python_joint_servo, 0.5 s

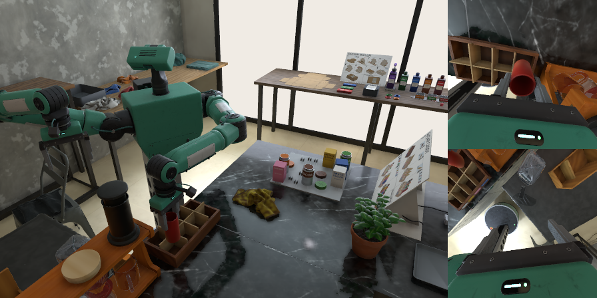R joints 6 114 21 117 -55 102 -146, 384 -431 355, 0 0 -100, 0 -100 0, 110. L joints 97 -13 -90 56 -83 93 -81, 609 -196 160, -1 1 -100, 50 -87 -1, 49. Torso joints 667. Base. Camera 1383 -400 863, -77 41 -49, 49 87 -3
right.servo_j([0.106, 1.995, 0.375, 2.034, -0.966, 1.775, -2.556])
right.gripper.move(0.110)
left.servo_j([1.691, -0.218, -1.574, 0.974, -1.449, 1.620, -1.422])
left.gripper.move(0.049)
torso.move(0.667)
base.move(0.000, 0.000, 0.000)

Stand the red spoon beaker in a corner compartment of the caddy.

left.servo_j([1.690, -0.236, -1.575, 0.943, -1.453, 1.615, -1.435])
left.gripper.move(0.046)
